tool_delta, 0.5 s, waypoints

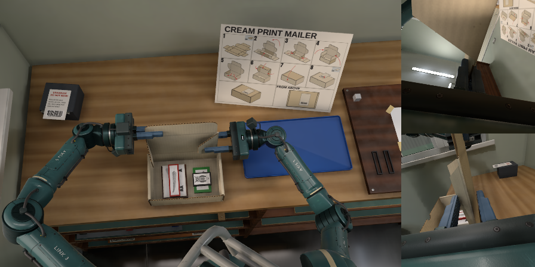R 22 1138 447, -100 4 -8, -8 -1 100, 32. L -119 1041 444, 100 1 7, -7 2 100, 2. Base. Camera 1298, 0 92 39, 100 0 0

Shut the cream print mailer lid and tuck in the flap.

R500493464500500500530 L500500500500500500502 B500500500
